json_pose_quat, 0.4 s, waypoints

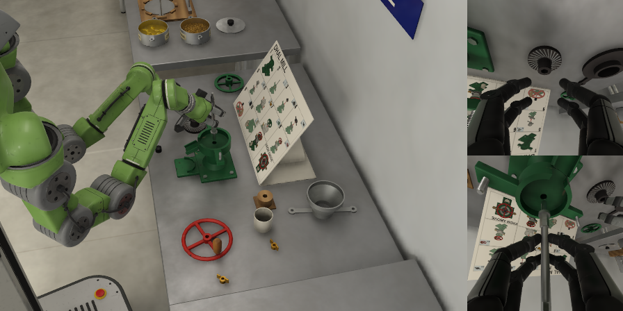R 627 77 209, 69 18 -71, -26 97 0, 5, tips 18 -11 146, 18 10 146, -18 5 145, -18 -5 145. L 619 276 94, 63 5 -77, -9 100 0, 44, tips 18 30 147, 18 -30 146, -18 -30 146, -18 30 146. Base. Camera 86 -1045 1290, 33 62 -71, 89 -47 1
{"right": {"position": [0.627, 0.077, 0.209], "rotation": [0.380, -0.120, 0.916, 0.049], "gripper": 0.005, "thumb": [0.018, -0.011, 0.146], "index": [0.018, 0.010, 0.146], "middle": [-0.018, 0.005, 0.145], "ring": [-0.018, -0.005, 0.145]}, "left": {"position": [0.619, 0.276, 0.094], "rotation": [0.335, -0.040, 0.941, 0.015], "gripper": 0.044, "thumb": [0.018, 0.030, 0.147], "index": [0.018, -0.030, 0.146], "middle": [-0.018, -0.030, 0.146], "ring": [-0.018, 0.030, 0.146]}, "base": [0.000, 0.000, 0.000]}

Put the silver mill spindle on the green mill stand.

{"right": {"position": [0.628, 0.077, 0.202], "rotation": [0.376, -0.124, 0.917, 0.050], "gripper": 0.000, "thumb": [0.018, 0.018, 0.128], "index": [0.018, -0.029, 0.118], "middle": [-0.018, -0.031, 0.118], "ring": [-0.018, 0.031, 0.118]}, "left": {"ring": [-0.018, 0.029, 0.147]}}
